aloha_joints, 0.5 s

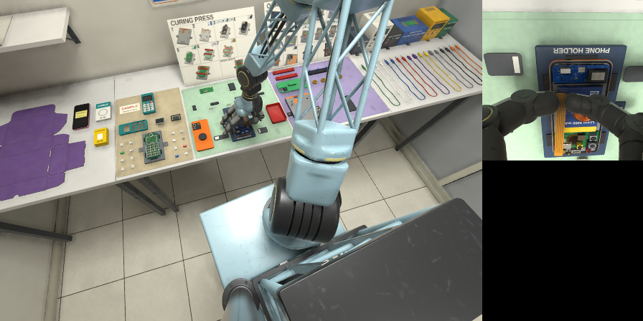R joints 34 35 26 130 -32 22 -62, 540 -79 41, 1 5 -100, 17 98 5, 4, tips 0 -16 158, 30 104 172, 0 12 160, -30 104 172. Torso joints 501. Base. Camera -2 178 831, 42 -18 -89, -39 -92 0
[0.586, 0.605, 0.453, 2.264, -0.560, 0.377, -1.074, 0.03, 0.000, -0.016, 0.158, 0.030, 0.104, 0.172, 0.000, 0.012, 0.160, -0.030, 0.104, 0.172, 0.501, 0.000, 0.000, 0.000]

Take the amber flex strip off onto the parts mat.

[0.478, 0.661, 0.245, 2.026, -0.249, 0.445, -0.532, 0.00, 0.000, -0.014, 0.157, 0.030, 0.109, 0.169, 0.000, 0.008, 0.158, -0.030, 0.108, 0.169, 0.501, 0.000, 0.000, 0.000]
